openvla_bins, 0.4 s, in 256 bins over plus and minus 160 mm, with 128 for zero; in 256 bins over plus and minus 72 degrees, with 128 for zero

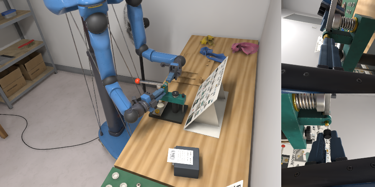R 116 -8 1189, 74 -54 40, -33 -81 -49, 15. L 165 -79 1275, -42 60 -68, 10 78 62, 0. Base. Camera 1717, -10 -78 -61

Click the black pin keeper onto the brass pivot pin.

130 124 132 127 128 128 0 126 131 124 128 128 128 1 128 128 128
